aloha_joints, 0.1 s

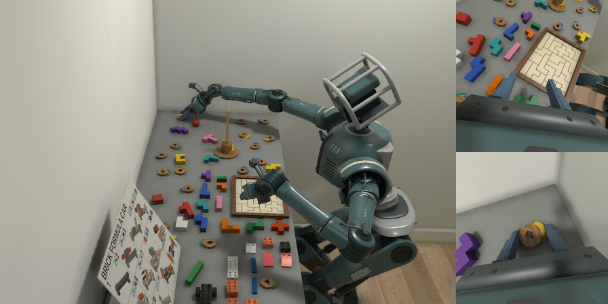R joints 92 44 -103 25 -61 41 -24, 719 -556 15, 75 -5 -66, -6 -100 0, 53. L joints 83 78 -62 114 -59 71 -32, 418 234 116, 24 -66 -71, -94 -34 0, 62. Torso joints 164. Base. Camera 525 1710 1135, -1 -87 -50, -100 -1 3
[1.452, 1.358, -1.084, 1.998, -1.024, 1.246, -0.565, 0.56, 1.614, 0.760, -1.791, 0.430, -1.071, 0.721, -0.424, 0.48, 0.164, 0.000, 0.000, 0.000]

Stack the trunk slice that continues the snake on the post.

[1.451, 1.359, -1.084, 1.998, -1.024, 1.245, -0.565, 0.56, 1.627, 0.770, -1.794, 0.449, -1.076, 0.728, -0.421, 0.43, 0.164, 0.000, 0.000, 0.000]
